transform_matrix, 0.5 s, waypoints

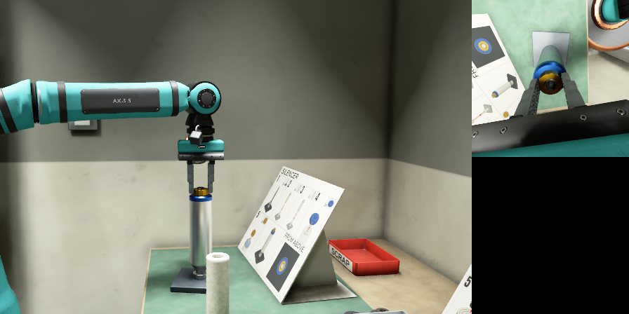R 483 110 1069, 0 0 -100, -100 -2 0, 36. Camera 396 -983 1268, 16 98 -11, 99 -16 1
matrix: 0.022 -1.000 -0.002 0.483 -1.000 -0.022 0.001 0.110 -0.001 0.002 -1.000 1.069; gripper: 0.036

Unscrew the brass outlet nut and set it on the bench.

matrix: 0.931 -0.365 -0.001 0.482 -0.365 -0.931 -0.001 0.111 0.000 0.001 -1.000 1.068; gripper: 0.000
